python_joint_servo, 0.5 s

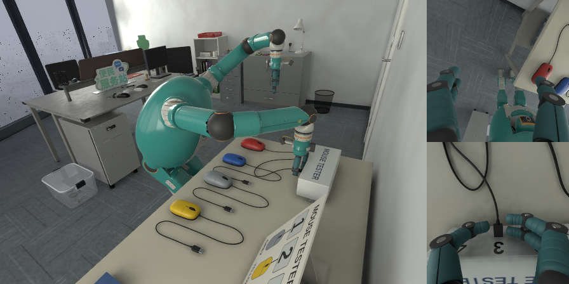R joints 119 72 -86 84 102 -85 -35, 593 -278 31, -1 0 -100, 30 95 0, 24, tips 0 -21 130, 12 20 131, -12 20 131. L joints 151 71 -90 98 -59 99 -30, 479 165 237, 0 0 -100, 0 -100 0, 126, tips 0 75 145, 12 -74 147, -12 -74 147. Torso joints 335. Base. Camera 506 -1055 589, -26 83 -48, 96 26 -8
right.servo_j([2.073, 1.251, -1.498, 1.464, 1.773, -1.480, -0.611])
right.gripper.move(0.024)
right.move_thumb(0.000, -0.021, 0.130)
right.move_index(0.012, 0.020, 0.131)
right.move_middle(-0.012, 0.020, 0.131)
left.servo_j([2.633, 1.232, -1.565, 1.715, -1.024, 1.730, -0.517])
left.gripper.move(0.126)
left.move_thumb(0.000, 0.075, 0.145)
left.move_index(0.012, -0.074, 0.147)
left.move_middle(-0.012, -0.074, 0.147)
torso.move(0.335)
base.move(0.000, 0.000, 0.000)

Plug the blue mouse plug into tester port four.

right.servo_j([2.118, 1.310, -1.465, 1.548, 1.796, -1.543, -0.568])
right.gripper.move(0.023)
right.move_index(0.012, 0.020, 0.130)
